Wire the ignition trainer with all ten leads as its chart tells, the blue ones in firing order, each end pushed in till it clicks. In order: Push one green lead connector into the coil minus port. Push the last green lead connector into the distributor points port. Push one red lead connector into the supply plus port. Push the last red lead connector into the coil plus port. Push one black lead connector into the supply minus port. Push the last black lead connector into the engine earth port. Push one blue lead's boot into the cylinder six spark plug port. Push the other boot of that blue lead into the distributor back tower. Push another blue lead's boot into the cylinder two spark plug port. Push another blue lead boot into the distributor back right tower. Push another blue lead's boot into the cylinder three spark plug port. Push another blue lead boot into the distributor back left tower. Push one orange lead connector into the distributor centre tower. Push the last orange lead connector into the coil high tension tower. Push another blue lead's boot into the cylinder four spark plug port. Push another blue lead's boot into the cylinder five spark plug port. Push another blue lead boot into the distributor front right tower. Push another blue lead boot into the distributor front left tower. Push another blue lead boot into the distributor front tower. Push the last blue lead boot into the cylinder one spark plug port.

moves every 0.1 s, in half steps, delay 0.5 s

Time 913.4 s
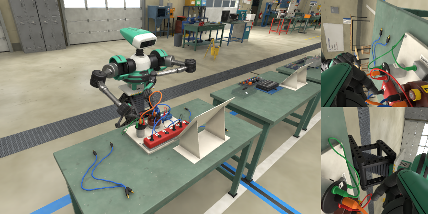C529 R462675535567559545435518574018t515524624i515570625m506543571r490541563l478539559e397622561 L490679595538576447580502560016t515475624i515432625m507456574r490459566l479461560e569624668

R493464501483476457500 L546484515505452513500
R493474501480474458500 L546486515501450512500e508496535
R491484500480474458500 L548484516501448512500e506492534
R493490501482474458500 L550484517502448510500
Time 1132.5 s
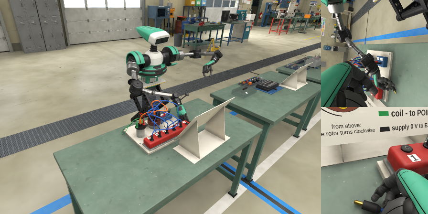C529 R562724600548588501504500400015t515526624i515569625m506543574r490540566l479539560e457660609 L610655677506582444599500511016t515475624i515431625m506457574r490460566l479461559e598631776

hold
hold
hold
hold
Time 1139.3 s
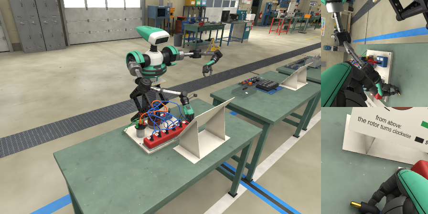C529 R572728604516598506530500405005t514531625i516557626m506545563r490543557l478542551e475657614 L610655677506582444599500511016t515475624i515431625m506457574r490460566l479461559e598631776

hold
hold
Rt500507498i501492497
Rt500502499i500498499
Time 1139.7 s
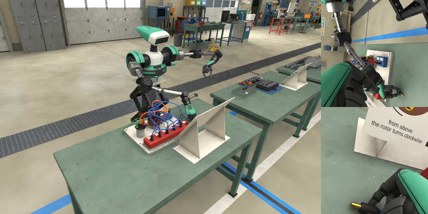C529 R575728605516599506534500406005t513531625i516557626m507545564r490543557l478542552e476657615 L610655677506582444599500511016t515475624i515431625m506457574r490460566l479461559e598631776

Rt500499500i500501500
Rt500499500i500502500
Rt500499500i500502500
Rt500498500i500502500
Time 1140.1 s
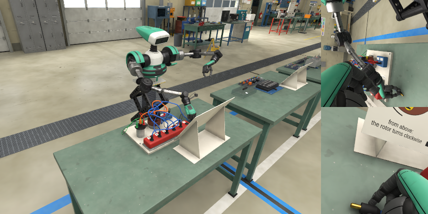C529 R574728605516599506534500406005t513531625i516557626m507545564r490543557l478542552e476657615 L610655677506582444599500511016t515475624i515431625m506457574r490460566l479461559e598631776

Rt501494500i499508500m500500502r500499502l500499501
Rt502493500i499510500m500501504r500500503l501498503
Rt502496500i499507500m500499506r500498506l501497504
Rt501500500m500500504r500500504l501499503
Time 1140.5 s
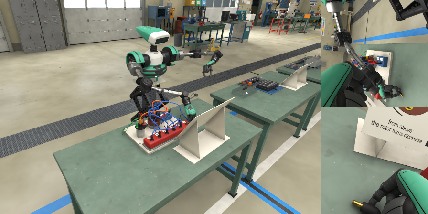C529 R574728605516599506534500406008t513529625i516559626m507545564r490543557l478542552e476657615 L610655677506582444599500511016t515475624i515431625m506457574r490460566l479461559e598631776

Rt501502500r500500503
Rm500499504r500500502l500500502
R500500500501498498500r500500502
R497498501505494489500t500501500m500499504l500500502e481496489
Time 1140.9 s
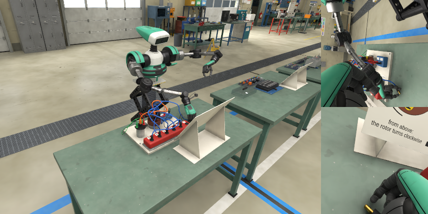C529 R574728605516599506534500406019t514523625i515568626m507545568r490542560l478540554e476657615 L610655677506582444599500511016t515475624i515431625m506457574r490460566l479461559e598631776

R494498499509492482500r500499501l500500502
R492498498510490478500r500499501
R494500499510488478500i500500499r500499501l501500501
R494500499510488478500r500499501l501500501
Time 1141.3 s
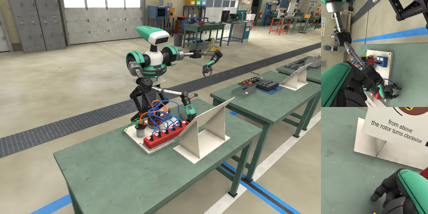C529 R574728605516598506534500406016t515525625i515569626m507543572r490542564l478539557e476657614 L610655677506582444599500511016t515475624i515431625m506457574r490460566l479461559e598631776

R496500500510490478500
R496500500510490478500
R494500499510490478500
R492500498511490476500
